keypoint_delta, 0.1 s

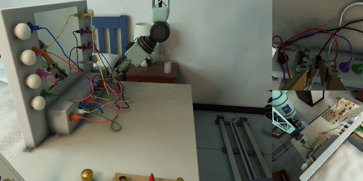R -138 400 1043, -71 69 12, -17 0 -98, 12. Camera 479, -1 41 91, 100 2 0

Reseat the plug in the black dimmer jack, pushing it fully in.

R498500500498500488502500512
